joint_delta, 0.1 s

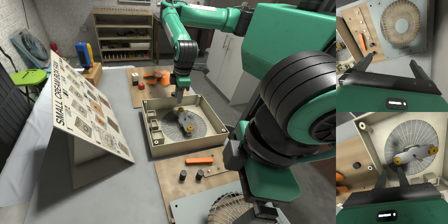R joints 93 27 -99 103 -89 81 -87, 554 -64 897, 1 1 -100, 31 95 1, 33. L joints 94 46 -83 78 90 -100 -3, 687 351 1015, 0 1 -100, 57 82 1, 110. Torso joints 582. Base. Camera 874 393 1302, -39 -64 -66, -89 45 8

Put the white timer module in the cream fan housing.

R505563499507504508656517 L500500500499500500500500 B500500500
